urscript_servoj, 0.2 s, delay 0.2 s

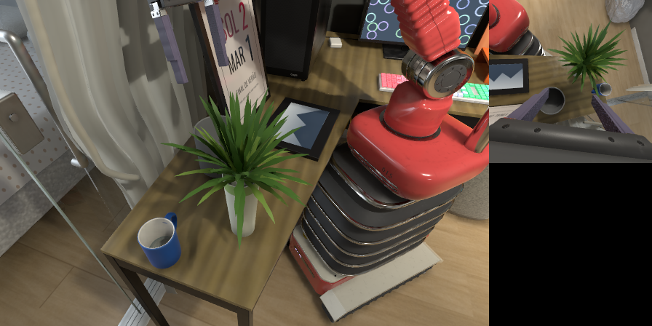R joints 16 33 58 17 98 48, 628 -94 1109, -6 32 -95, 89 44 9, 108. Camera 776 452 1383, -28 -65 -70, -91 41 -2
servoj([0.2816, 0.5679, 1.0170, 0.2952, 1.7071, 0.8324])
rq_move(40)

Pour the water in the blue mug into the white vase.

servoj([0.3050, 0.6394, 1.1528, 0.3799, 1.3970, 0.9075])
